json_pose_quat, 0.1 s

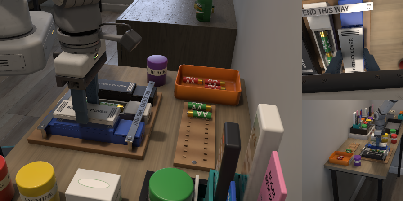R 309 -455 64, 0 0 -100, -33 -94 0, 45. Camera 350 -929 376, 14 83 -53, 99 -15 2
{"arm": {"position": [0.309, -0.455, 0.064], "rotation": [0.001, -0.986, 0.168, 0.002], "gripper": 0.045}}

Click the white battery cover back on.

{"arm": {"position": [0.319, -0.427, 0.067], "gripper": 0.034}}
